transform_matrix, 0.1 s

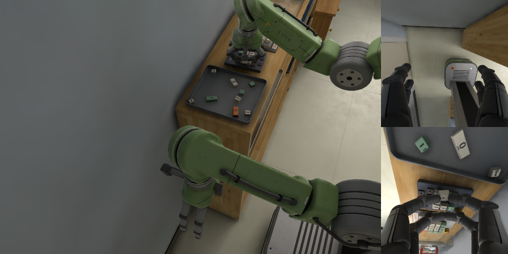R 500 -294 50, 10 -30 -95, 96 27 2, 12, tips 18 -14 131, 18 14 131, -18 7 130, -18 -6 130. L 419 242 63, 0 0 -100, 0 -100 0, 126, tips 18 74 147, 18 -74 147, -18 -74 147, -18 74 147. Base. Camera 284 452 749, 31 -48 -82, -90 -43 -9
right matrix: -0.250 0.963 0.100 0.500 0.916 0.268 -0.298 -0.294 -0.313 0.017 -0.949 0.050; gripper: 0.012; thumb: 0.018 -0.014 0.131; index: 0.018 0.014 0.131; middle: -0.018 0.007 0.130; ring: -0.018 -0.006 0.130
left matrix: 1.000 0.000 -0.002 0.419 0.000 -1.000 0.000 0.242 -0.002 0.000 -1.000 0.063; gripper: 0.126; thumb: 0.018 0.074 0.147; index: 0.018 -0.074 0.147; middle: -0.018 -0.074 0.147; ring: -0.018 0.074 0.147
base: 0.000 0.000 0.000

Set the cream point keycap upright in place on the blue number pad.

right matrix: -0.117 0.992 0.052 0.472 0.941 0.127 -0.314 -0.325 -0.318 0.012 -0.948 0.049; gripper: 0.000; thumb: 0.018 -0.010 0.129; index: 0.018 0.009 0.129; middle: -0.018 0.004 0.129; ring: -0.018 -0.004 0.129
left matrix: 1.000 0.000 -0.001 0.419 0.000 -1.000 0.000 0.242 -0.001 0.000 -1.000 0.063
